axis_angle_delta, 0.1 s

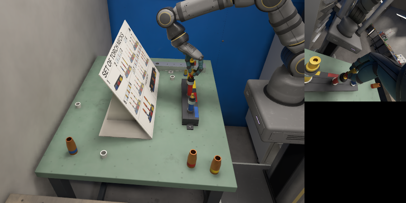R 419 -1 159, -4 -2 -100, -86 51 2, 9, tips 13 28 105, 20 49 106, 5 49 106. Base. Camera 515 742 627, 6 -76 -64, -100 -7 0

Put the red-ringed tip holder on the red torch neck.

position: 0.1 0.0 -0.5; rotation: 0.37 0.91 0.18 0.2; gripper: 0.0; thumb: 0.0 0.6 -0.1; index: 0.0 -0.5 -0.1; middle: 0.1 -0.4 -0.2
base: 0.0 0.0 0.0
